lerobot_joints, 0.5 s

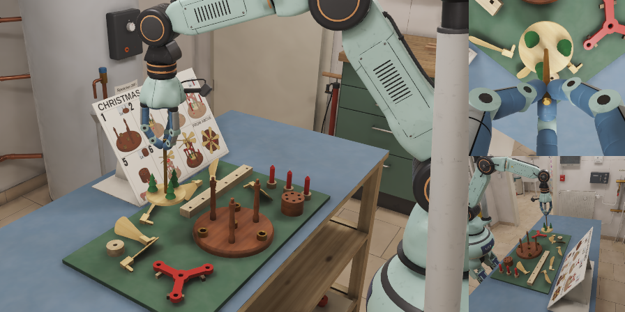R joints -17 23 78 -2 71 -87, 520 154 277, 1 0 -100, -26 97 0, 1, tips 0 -9 146, 7 5 146, -7 4 146. Torso joints 274. Base. Camera -161 903 738, 50 -75 -44, -83 -56 2
{"j1.pos": -16.8, "j2.pos": 23.2, "j3.pos": 77.6, "j4.pos": -2.4, "j5.pos": 71.0, "j6.pos": -87.5, "grip.pos": 1, "thumb_x.pos": 0.0, "thumb_y.pos": -9.1, "thumb_z.pos": 145.8, "index_x.pos": 7.4, "index_y.pos": 4.6, "index_z.pos": 146.2, "middle_x.pos": -7.0, "middle_y.pos": 4.3, "middle_z.pos": 146.0, "t1.pos": 274.4, "forward.pos": 0.0, "left.pos": 0.0, "turn_left.pos": 0.0}

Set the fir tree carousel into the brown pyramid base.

{"j1.pos": -6.6, "j2.pos": 6.5, "j3.pos": 98.3, "j4.pos": -0.8, "j5.pos": 67.4, "j6.pos": -97.6, "grip.pos": 13, "thumb_x.pos": 0.0, "thumb_y.pos": 10.6, "thumb_z.pos": 133.0, "index_x.pos": -17.4, "index_y.pos": -11.3, "index_z.pos": 126.4, "middle_x.pos": 16.8, "middle_y.pos": -10.7, "middle_z.pos": 127.1, "t1.pos": 274.4, "forward.pos": 0.0, "left.pos": -0.2, "turn_left.pos": 0.0}
